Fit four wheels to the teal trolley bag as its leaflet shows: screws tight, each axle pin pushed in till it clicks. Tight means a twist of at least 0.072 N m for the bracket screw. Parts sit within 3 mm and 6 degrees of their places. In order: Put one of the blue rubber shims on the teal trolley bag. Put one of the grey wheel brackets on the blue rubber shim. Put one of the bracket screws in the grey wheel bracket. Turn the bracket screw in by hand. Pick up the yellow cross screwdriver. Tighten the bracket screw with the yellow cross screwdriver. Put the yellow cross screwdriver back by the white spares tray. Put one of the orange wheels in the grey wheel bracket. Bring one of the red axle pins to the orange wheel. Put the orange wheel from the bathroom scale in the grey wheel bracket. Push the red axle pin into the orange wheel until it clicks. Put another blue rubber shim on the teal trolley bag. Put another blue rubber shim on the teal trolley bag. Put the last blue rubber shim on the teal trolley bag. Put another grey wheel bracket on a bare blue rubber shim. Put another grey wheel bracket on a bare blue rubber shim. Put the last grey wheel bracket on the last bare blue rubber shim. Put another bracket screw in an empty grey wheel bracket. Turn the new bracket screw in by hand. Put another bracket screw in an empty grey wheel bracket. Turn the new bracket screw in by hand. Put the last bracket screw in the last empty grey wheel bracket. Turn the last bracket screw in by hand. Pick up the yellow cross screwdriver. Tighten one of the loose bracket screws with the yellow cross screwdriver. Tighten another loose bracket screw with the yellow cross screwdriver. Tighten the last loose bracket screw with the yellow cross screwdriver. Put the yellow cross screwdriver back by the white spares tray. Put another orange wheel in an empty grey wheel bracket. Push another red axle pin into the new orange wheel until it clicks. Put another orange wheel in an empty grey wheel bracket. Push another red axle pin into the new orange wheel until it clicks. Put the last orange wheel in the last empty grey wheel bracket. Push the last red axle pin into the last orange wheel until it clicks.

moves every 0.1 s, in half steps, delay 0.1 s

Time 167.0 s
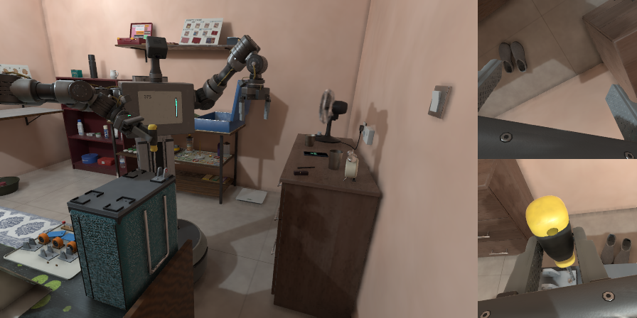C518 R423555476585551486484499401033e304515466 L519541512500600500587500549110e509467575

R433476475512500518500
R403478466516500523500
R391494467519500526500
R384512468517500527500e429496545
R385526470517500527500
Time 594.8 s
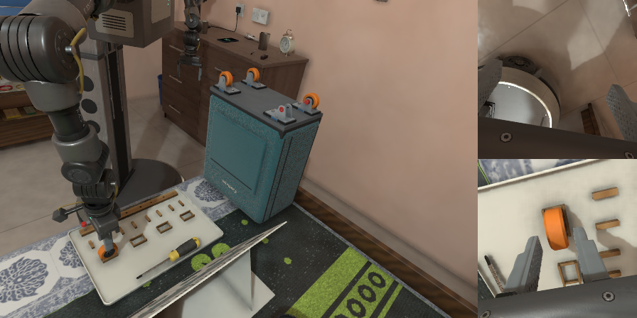C534 R433669377500600500432500573034e426537366 L447636652500600499600500497110e429513682

R500516500
R499506502
hold
hold
hold
R500498500500500500466
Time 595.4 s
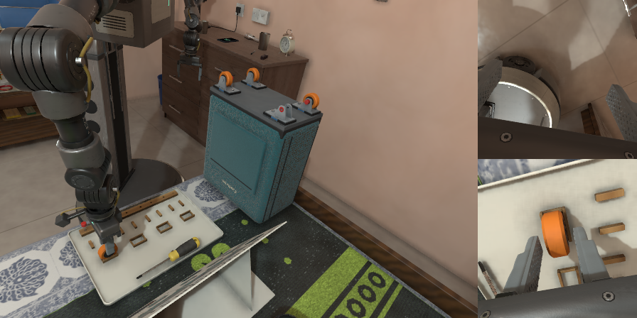C534 R433671377500600499432501573034e427539367 L447636652500600499600500497110e429513682

hold
hold
hold
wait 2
R500488500
R500466500
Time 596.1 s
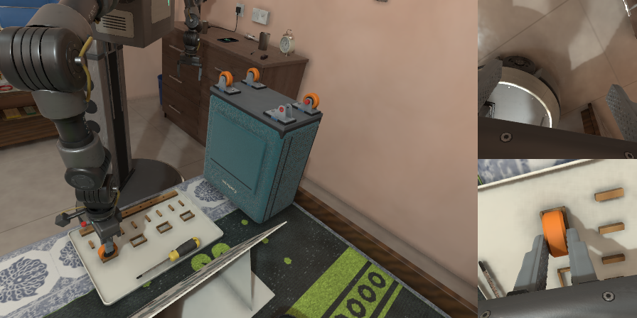C534 R433670377500600499432501573021e427538366 L447636652500600499600500497110e429513682

R507446505505496504500
R519438516512488509500
R536434529518482514500
R546428537524478516500
R552422542526474516500
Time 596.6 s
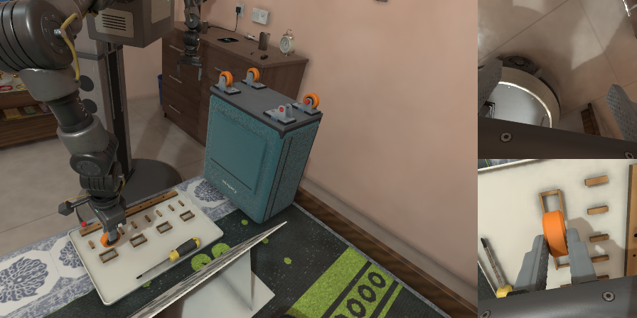C534 R439654382492599510424488564021e423527364 L447636652500600499600500497110e429513682

R554416543527472515500
R559412547527470513500
R564410546528470511500
R565410547527470508500
R565410547523472507500
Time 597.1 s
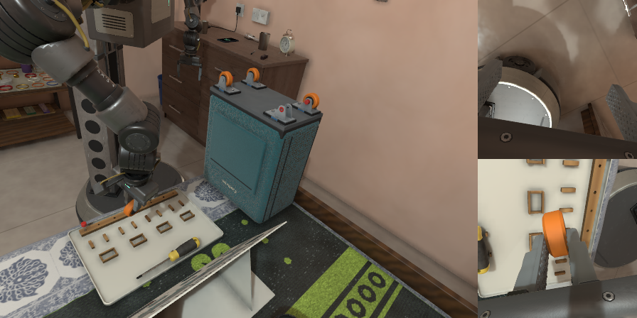C534 R452635392479594526414470541021e427523363 L447636652500600499600500497110e429513682

R567410548522472504500e547486505
R568410546521472502500e555484506
R571412545520472497500
R571412545517472496500
R573412545516472493500
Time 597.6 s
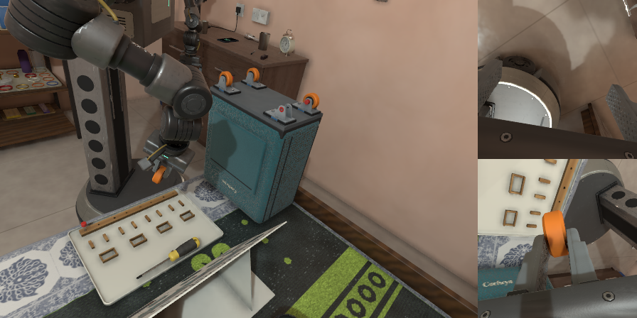C534 R468612403471589536408464513021e439519365 L447636652500600499600500497110e429513682

R573414545514472492500e564462516
R575416544513474490500e566448519
R578416543509474488500e569434522
R576418542506472485500e566428530
R577420540504472484500e562424533
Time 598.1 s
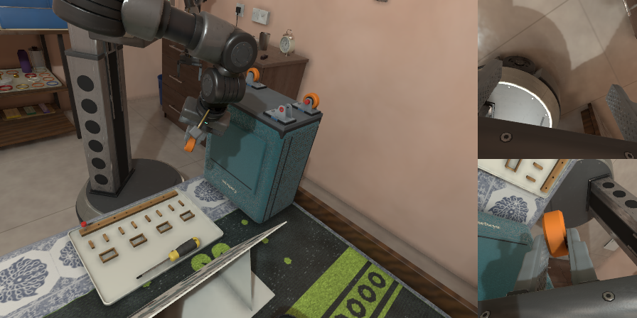C534 R487591413470588538405472488021e455506370 L447636652500600499600500497110e429513682

R577420540500472483500e558422538
R581420540498472482500e557428541
R581424540495472479500e555434547
R584428539493472478500e553432553
R586430538492472477500e555426564
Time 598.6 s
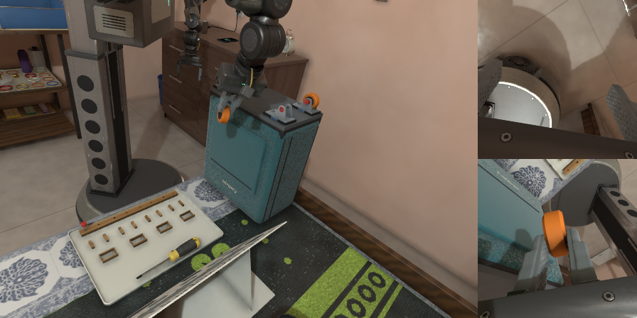C534 R507571423476593530407488465021e469488381 L447636652500600499600500497110e429513682

R591432537487472478500e554428570
R593438536483472476500
R594446534482472476500
R592462529481474478500
R590482522480476479500
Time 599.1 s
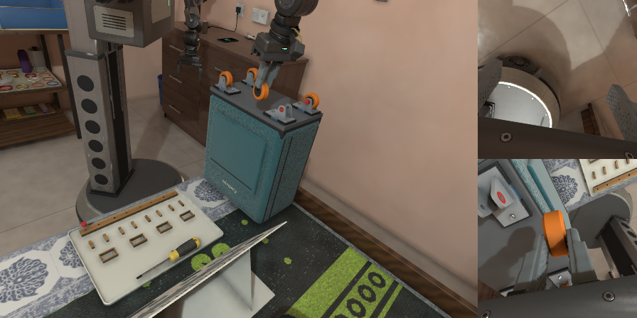C534 R530556432490599513418499443021e483473400 L447636652500600499600500497110e429513682

R572506513481480482500
R548526504484484485500
R525528497489488489500
R508518495
hold
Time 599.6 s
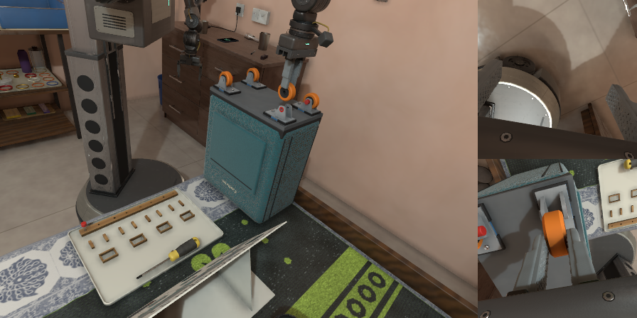C534 R544558434501600499427500432021e489473408 L447636652500600499600500497110e429513682

R500500500
hold
R500500500
R503506497497500501500
R507514494497500503500
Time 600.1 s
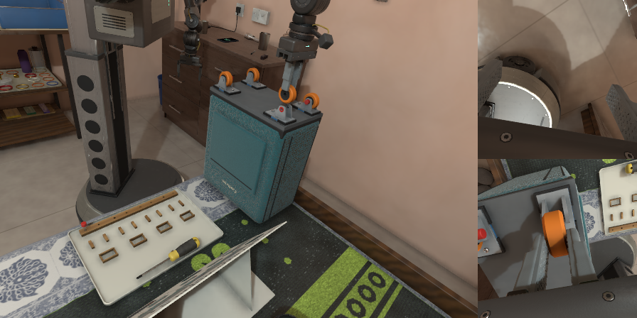C534 R544559434501600499427500432021e490473409 L447636652500600499600500497110e429513682

R506532496
R503544499e512520502
R501544498
R501530498
R498518499
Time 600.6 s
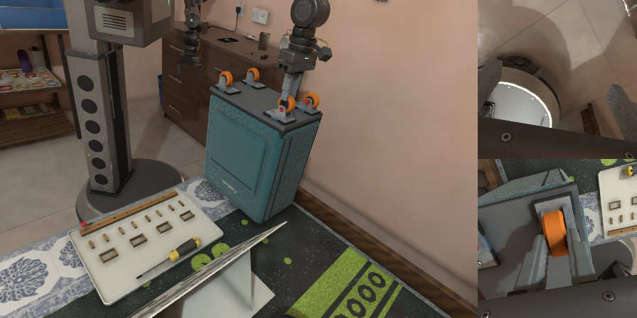C534 R545567434500600498427498432021e493478410 L447636652500600499600500497110e429513682

R497510501
hold
hold
hold
R501500498500500500512
hold
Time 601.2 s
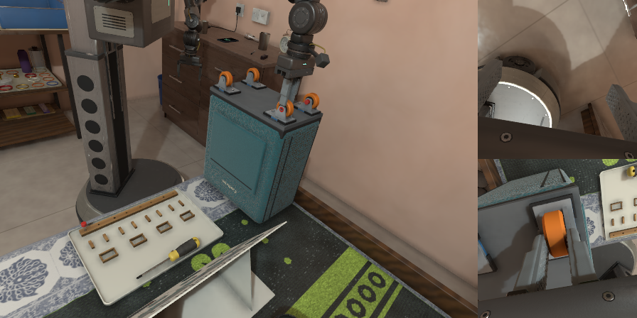C534 R545569434500600498427498432021e493479409 L447636652500600499600500497110e429513682

R500500500
hold
hold
hold
R500472500500500500497
R497448503499502502500
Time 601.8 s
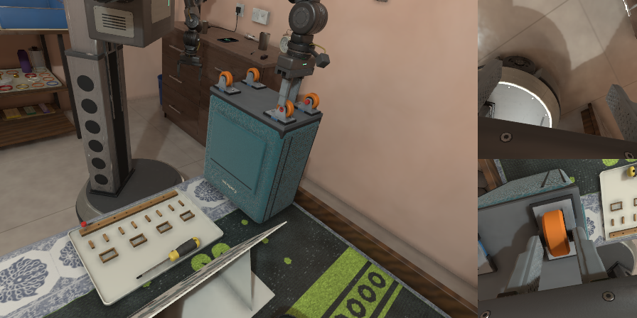C534 R545569434500600498427498432033e492478409 L447636652500600499600500497110e429513682

R475444514502510505500
R449464525505520510500
R426482529505530515500
R414494529504534519500e478486481
R404506525503536520500e475484477
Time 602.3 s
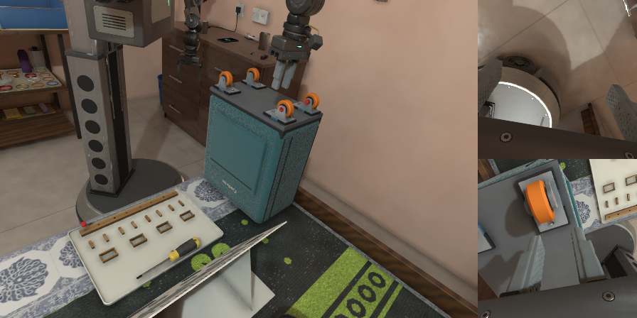C534 R534559439492600501418494444030e488473406 L447636652500600499600500497110e429513682

R400514519503536520500e476498469
R401524513501536520500e477516459
R402532505500536522500e480528458
R406538500500536522500e480534458
R407542496498536523500
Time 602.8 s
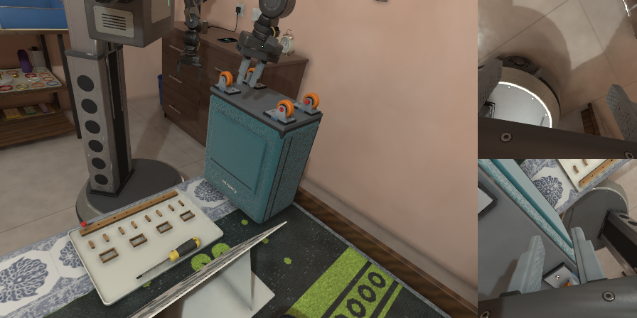C534 R508565442476597507406478474030e482476397 L447636652500600499600500497110e429513682

R409548492496534522500
R410550489494534521500
R413552486492534521500
R415554482492534521500
R418556479489532522500
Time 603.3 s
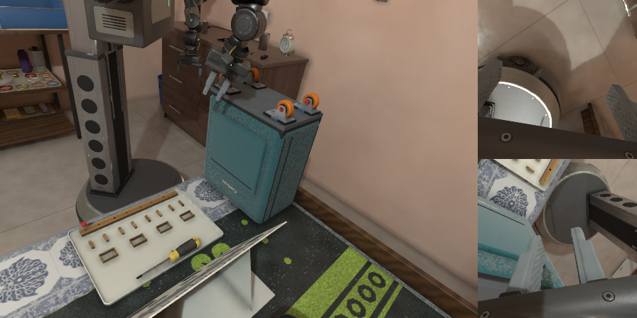C534 R485578439461592511408461505030e477488387 L447636652500600499600500497110e429513682

R421558478489532522500
R423558477488532521500
R424560475486532520500
R425562471484530519500
R428562470483530521500
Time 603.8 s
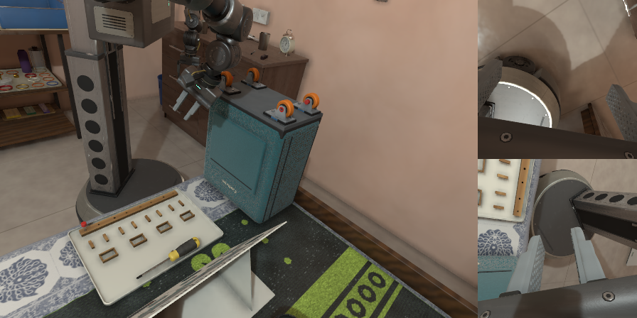C534 R465593433449585514422447534030e472502380 L447636652500600499600500497110e429513682

R430562471483530521500
R431564469481530521500
R433564468480528518500
R434564466478528519500e475560486
R436566467478526519500e471564487
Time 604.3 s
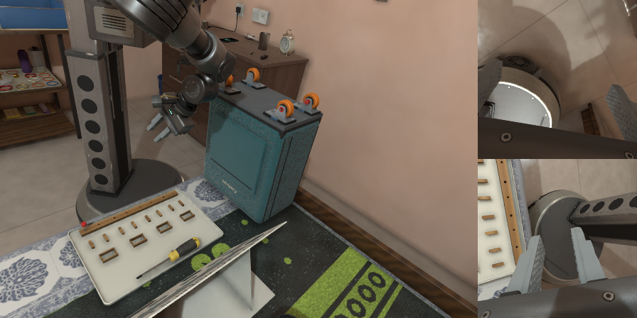C534 R448609425438577515445443561030e466516376 L447636652500600499600500497110e429513682

R435566464478526519500e476560491
R439566464476526518500e484552498
R439566464474526518500e479556498
R441568464474524518500e478558500
R444568463474524518500
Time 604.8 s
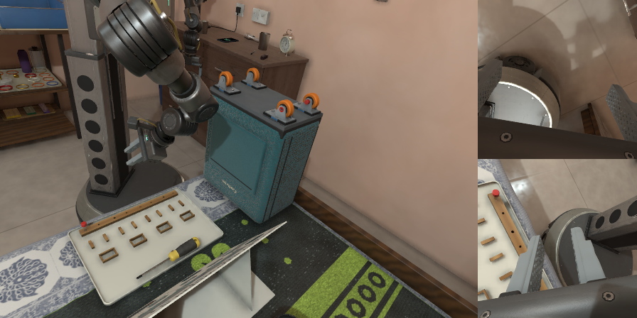C534 R432627416429569515470452582030e461531375 L447636652500600499600500497110e429513682

R444566461472522517500e481556505
R446566462473522515500e482556508
R447566460471522514500
R449568461471522514500e487558516
R451568460470520516500e483568521
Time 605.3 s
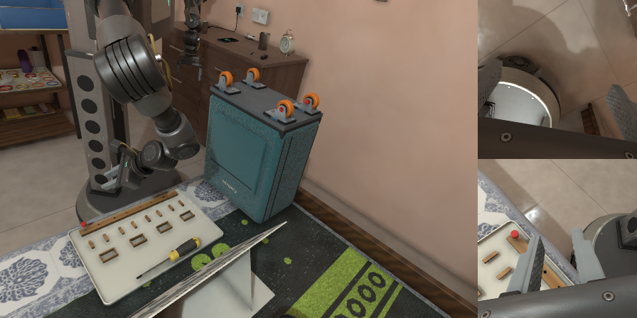C534 R420642407422562514492469595030e457545378 L447636652500600499600500497110e429513682

R452568462470520516500e485568527
R454562463469518514500e491560529
R460558465472516511500e495556530
R470550471477512508500
R478538479483510506500
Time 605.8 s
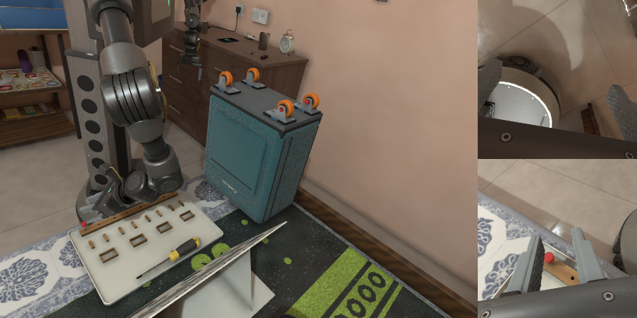C534 R408659398417554513512495599030e455561385 L447636652500600499600500497110e429513682

R487522489490506505500
hold
hold
hold
hold
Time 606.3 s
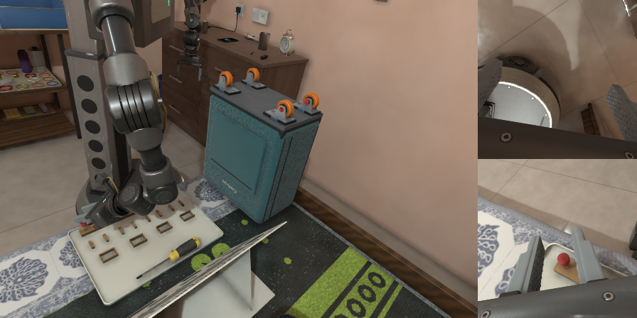C534 R406662396416553512514500599030e455564387 L447636652500600499600500497110e429513682

R500522500
R500540500
R499544502
R500530500e492534525
R498518499
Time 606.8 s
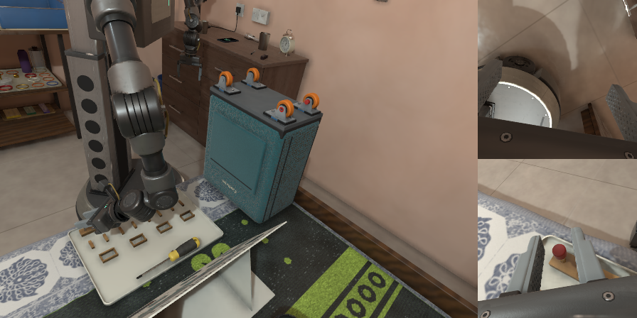C534 R406670396416553513515500599030e455572393 L447636652500600499600500497110e429513682

hold
hold
hold
R500498500498500499470
hold
R500500500500500500500
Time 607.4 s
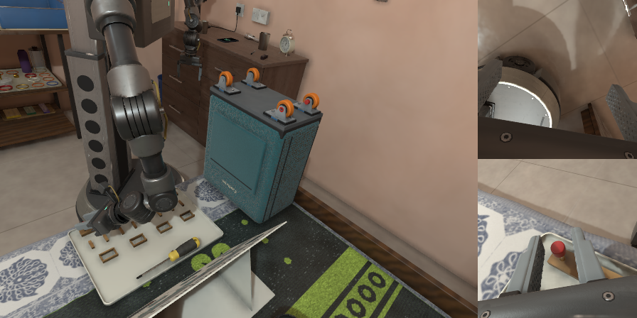C534 R406670396416553512514500599019e454572393 L447636652500600499600500497110e429513682

hold
hold
hold
R500488500
R500466500
R516448502502500494500
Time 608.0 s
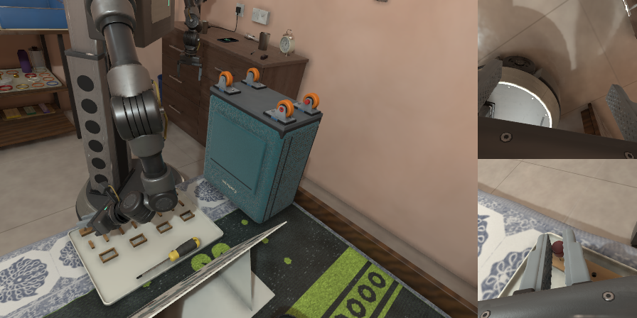C534 R406667396416553512514500599013e454570391 L447636652500600499600500497110e429513682

R545440511508498484500
R573438517516496474500
R591434520519496469500
R597434521519494467500
R602434520518492464500e489412457
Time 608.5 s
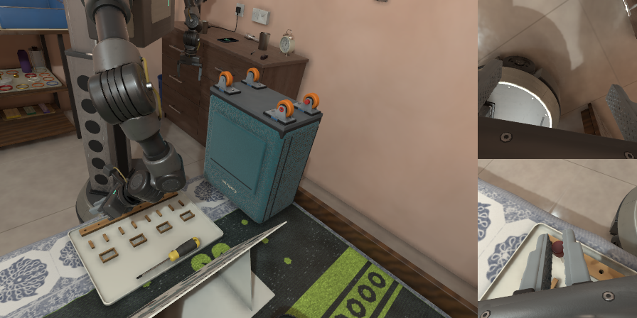C534 R424651400429569516509486599013e451548376 L447636652500600499600500497110e429513682

R602432520519490462500e482422463
R601432522516490463500e477432470
R599432521516490463500e475444475
R602434520516488463500e482446480
R598434519514486465500
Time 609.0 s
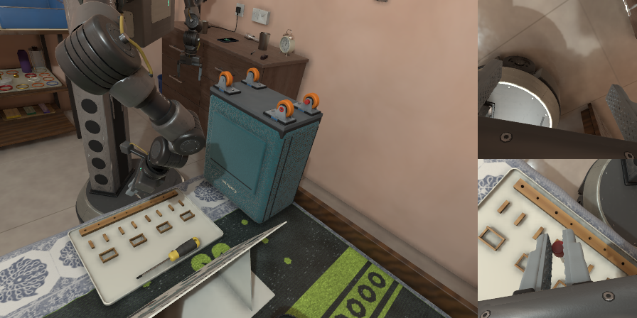C534 R447636405450584521494473596013e446531369 L447636652500600499600500497110e429513682

R600432519514486465500
R600430519513486462500
R600428519513484462500
R598430519510484463500
R600428519510484463500
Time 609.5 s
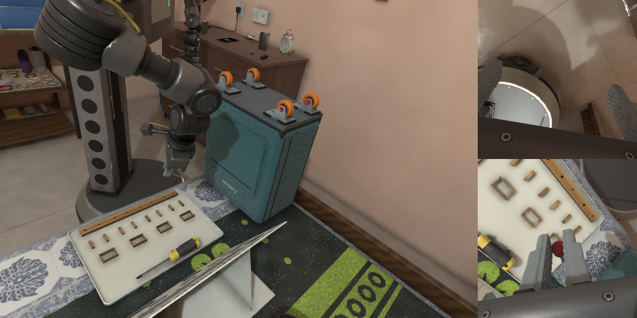C534 R472618409477594526472468590013e442522366 L447636652500600499600500497110e429513682

R600428519508484462500
R600426518506484462500
R600426518506484462500
R600424519506484462500e506474500
R600424519504486461500
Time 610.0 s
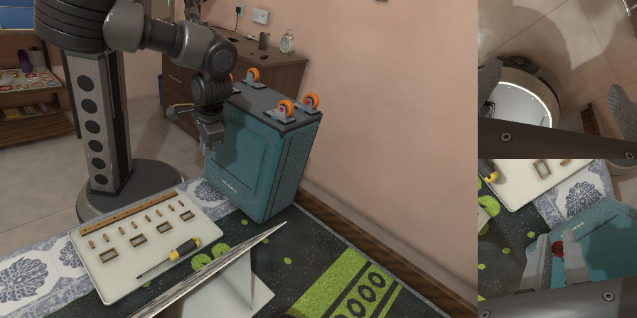C534 R497600414504595530450475583013e443516366 L447636652500600499600500497110e429513682

R600422519503486460500
R599422517503486460500
R599422517503486460500
R588432517500488466500
R575446516500492472500
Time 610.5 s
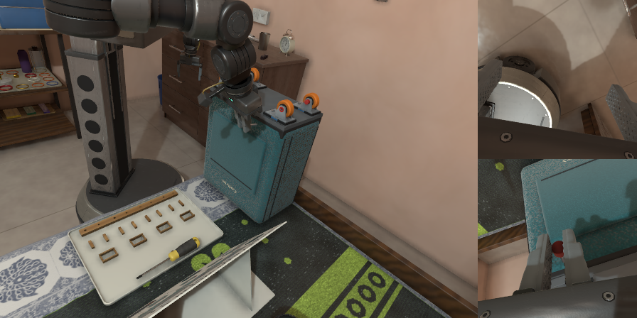C534 R524578419533588535433495575013e447513367 L447636652500600499600500497110e429513682

R553466514499494480500
R530486512
R516496508
R508500507
R506500507
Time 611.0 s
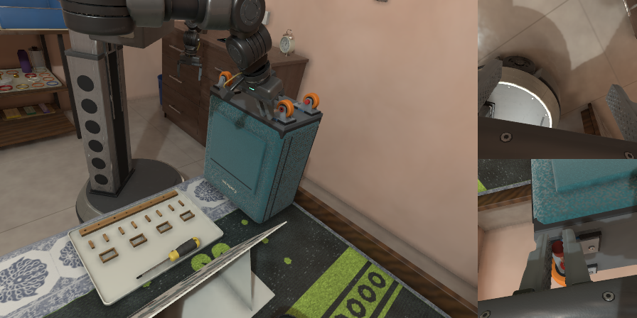C534 R532574422539585535431501573013e451512368 L447636652500600499600500497110e429513682

hold
hold
hold
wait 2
R503500503500498500500
R506500507500496500500
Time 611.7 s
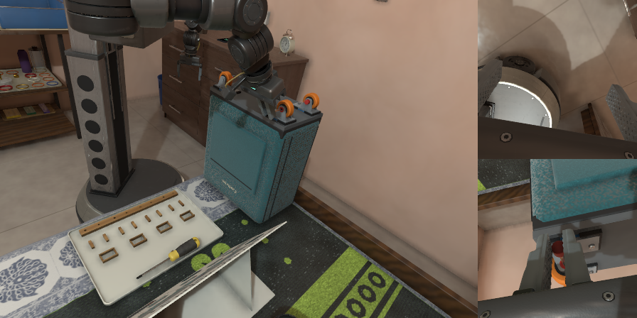C534 R533574422539585535431501573013e452512369 L447636652500600499600500497110e429513682

hold
hold
hold
R504500501
R509500505499498502500
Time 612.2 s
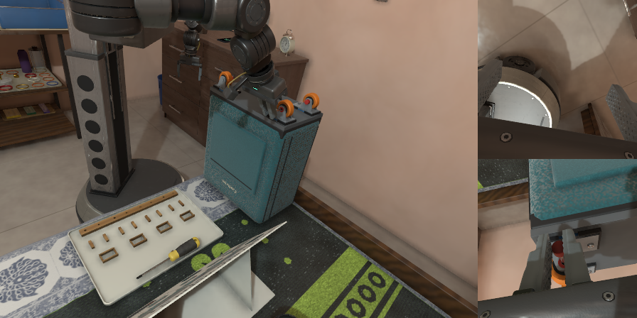C534 R534574423539585536430501572013e453512369 L447636652500600499600500497110e429513682

R513500511
R516498515
R511500511
hold
R500500500
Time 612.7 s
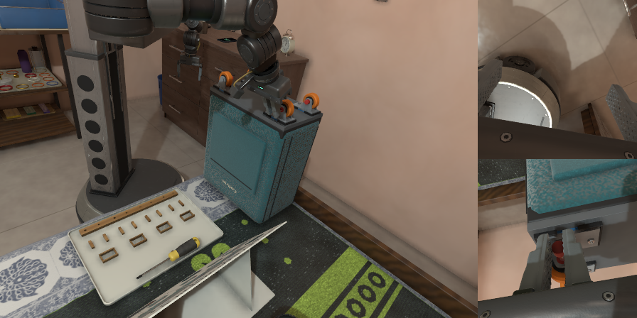C534 R536574425538585536429501571013e457512371 L447636652500600499600500497110e429513682

hold
hold
R508500507
R516500515
R525498523
R529498526e530494516
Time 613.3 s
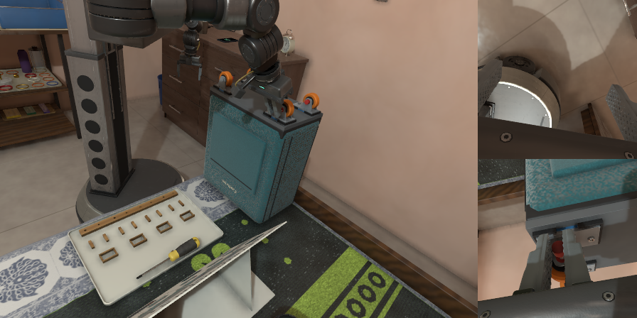C534 R538574427537586536430501571014e459512372 L447636652500600499600500497110e429513682

R523496524e522492509
R519496518
R506498507 L499504502
R498500499 L499500502
R496500499
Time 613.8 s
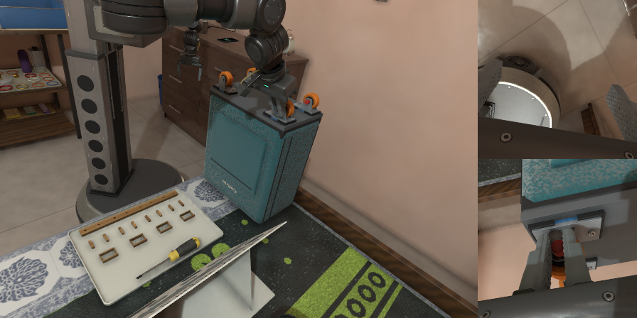C534 R540574429537586536430501571014e462511373 L447636652500600499600500497110e429513682

R496500499 L502500501
hold
hold
hold
R496500499500500500510
R496500499500500500508
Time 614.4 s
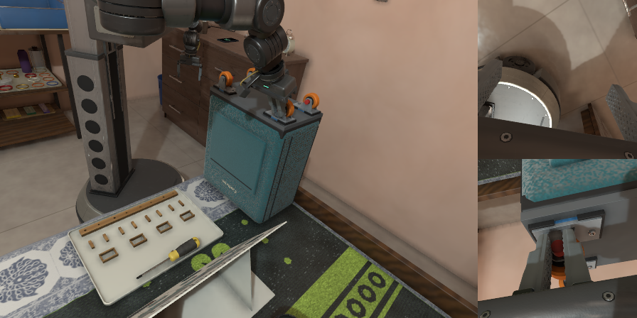C534 R540574429538585536430501571017e461511373 L447636652500600499600500497110e429513682

hold
hold
R496498494
R488498487
R486498486
